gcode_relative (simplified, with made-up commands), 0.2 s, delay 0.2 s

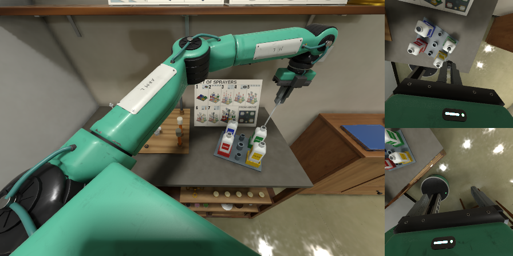R 452 -368 1293, 0 0 -100, 0 -100 0, 110. L 694 -58 1188, 0 0 -100, 48 -88 0, 9. Base. Head 29 46. Camera 126 37 1487, 61 34 -72, 49 -87 0

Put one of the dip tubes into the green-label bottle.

T1 G91 G1 X-0.4 Y0.1 Z0.2
T2 G91 G1 X2.2 Y-0.6 Z-21.9 A0.0 B0.0 C0.0 S0.3
